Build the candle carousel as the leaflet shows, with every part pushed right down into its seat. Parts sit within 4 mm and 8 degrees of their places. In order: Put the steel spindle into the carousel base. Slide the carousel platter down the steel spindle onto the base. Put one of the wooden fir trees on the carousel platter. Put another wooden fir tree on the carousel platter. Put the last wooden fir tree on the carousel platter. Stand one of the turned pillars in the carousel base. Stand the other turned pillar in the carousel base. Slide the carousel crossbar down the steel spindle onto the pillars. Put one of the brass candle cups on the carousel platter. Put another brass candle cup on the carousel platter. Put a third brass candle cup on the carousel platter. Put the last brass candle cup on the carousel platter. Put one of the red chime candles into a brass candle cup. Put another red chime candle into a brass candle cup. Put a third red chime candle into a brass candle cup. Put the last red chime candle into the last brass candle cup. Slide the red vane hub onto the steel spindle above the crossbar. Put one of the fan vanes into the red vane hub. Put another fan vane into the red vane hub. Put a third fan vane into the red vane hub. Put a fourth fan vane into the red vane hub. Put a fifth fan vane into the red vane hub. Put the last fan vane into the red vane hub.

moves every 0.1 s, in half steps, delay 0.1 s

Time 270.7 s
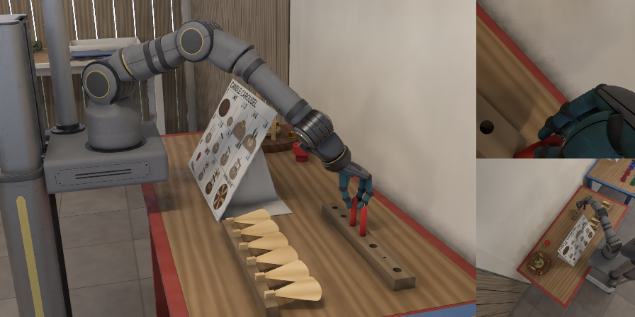C519 R563625529500600500597500524006t513530605i520547605m505549605e479536551

R501456506500498500500
R501450524500494500500
R502448546500488500500
R503448566500482500500
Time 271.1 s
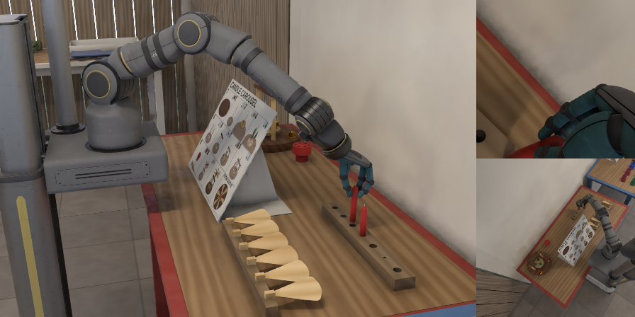C519 R563617532500600500596500526006t513530605i520547605m505549605e477531554

R504450574500478500500
R504460562500480502500
R504472542500486502500
R501484522
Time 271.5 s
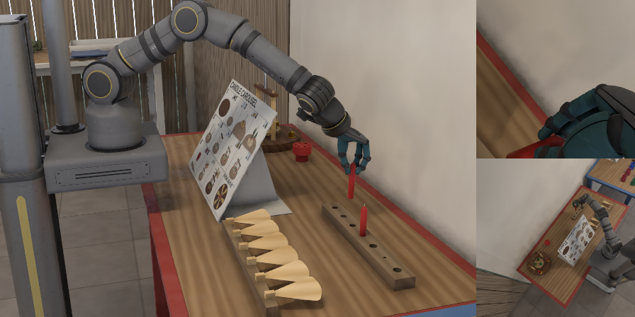C519 R563609544500600500593500538006t513530605i520547605m505549605e476526558

hold
hold
hold
hold
B500507500
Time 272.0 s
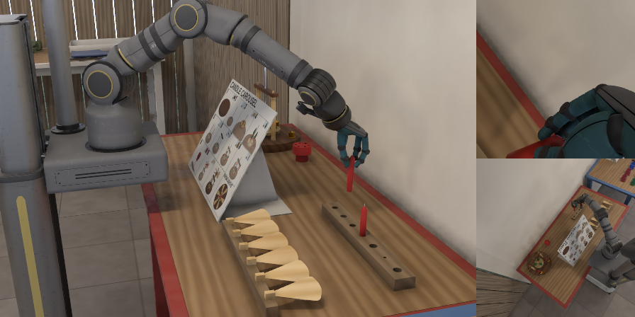C519 R563607546500600500592500540006t513530605i520547605m505549605e476526559

B500519500
B501534500
B501546499
B501555499
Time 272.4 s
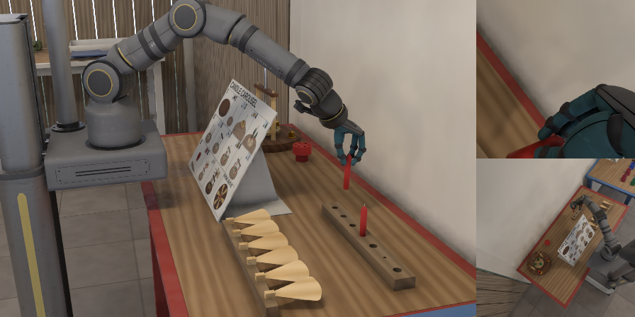C519 R562607552500600500592500540006t513530605i520547605m505549605e474526566

Rt500510497i499496499m500494497 B501561499
B501564500
B501564500
B501560499
